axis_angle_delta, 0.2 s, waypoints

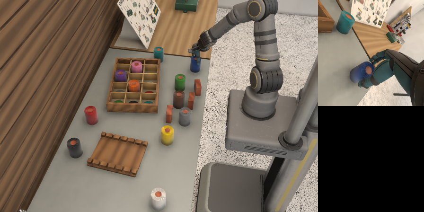R 352 -326 872, 0 0 -100, 36 -93 0, 64, tips 12 1 105, 18 77 106, 3 77 106. Base. Camera 284 1014 1878, 13 -69 -71, -98 -19 0

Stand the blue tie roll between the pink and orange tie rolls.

position: 0.0 0.0 -1.1; rotation: -0.17 -0.04 0.98 0.5; gripper: 6.4; thumb: 0.0 0.0 0.0; index: 0.0 0.0 0.0; middle: 0.0 0.0 0.0
